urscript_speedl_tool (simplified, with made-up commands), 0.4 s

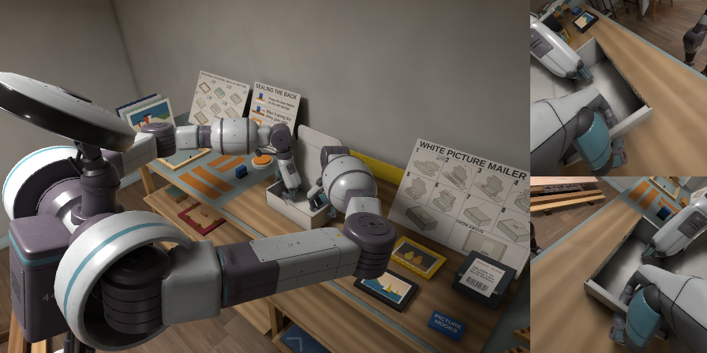R 148 913 1033, 30 91 -29, -64 42 65, 3, tips 26 39 132, 28 68 130, 8 56 79. L -9 920 1206, -26 91 33, -57 -42 71, 4, tips 24 -37 135, 28 -68 131, 8 -56 79. Base. Camera 938, -5 57 82, 100 9 0

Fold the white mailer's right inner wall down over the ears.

right: speedl(in_tool([0.000, 0.000, 0.000, 0.00, 0.00, 0.00]), a=5)
right: rq_move(255)
right: set_thumb([0.000, 0.000, 0.000])
right: set_index([0.000, 0.000, 0.000])
right: set_middle([0.000, 0.000, 0.000])
left: speedl(in_tool([0.000, 0.000, 0.000, 0.00, 0.00, 0.00]), a=5)
left: rq_move(227)
left: set_thumb([-0.001, 0.018, -0.001])
left: set_index([-0.005, -0.027, 0.004])
left: set_middle([0.000, 0.002, 0.010])
set_base([0.000, 0.000, 0.000])
